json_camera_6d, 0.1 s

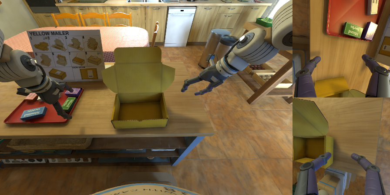R 193 -27 473, -34 42 84, 94 19 29, 53, tips 0 -35 146, 0 34 147. L -332 23 477, -5 42 91, -22 -89 40, 111, tips 0 64 146, 0 -64 147. Base. Head 0 48. Camera 482, 0 -67 -75
{"right": {"position": [0.193, -0.027, 0.473], "rotation": [0.043, -0.886, 0.462, 0.938, 0.195, 0.286], "gripper": 0.053, "thumb": [0.000, -0.035, 0.146], "index": [0.000, 0.034, 0.147]}, "left": {"position": [-0.332, 0.023, 0.477], "rotation": [-0.974, 0.180, -0.136, -0.220, -0.891, 0.397], "gripper": 0.111, "thumb": [0.000, 0.064, 0.146], "index": [0.000, -0.064, 0.147]}, "base": [0.000, 0.000, 0.000], "head": [0.000, 0.839]}

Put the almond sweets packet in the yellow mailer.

{"right": {"position": [0.193, -0.026, 0.473], "rotation": [0.043, -0.886, 0.462, 0.938, 0.194, 0.285], "gripper": 0.053, "thumb": [0.000, -0.035, 0.146], "index": [0.000, 0.035, 0.147]}, "left": {"position": [-0.389, 0.028, 0.483], "rotation": [-0.818, 0.495, -0.294, -0.572, -0.752, 0.328], "gripper": 0.111, "thumb": [0.000, 0.065, 0.146], "index": [0.000, -0.063, 0.147]}, "base": [0.000, 0.000, 0.000], "head": [0.000, 0.838]}
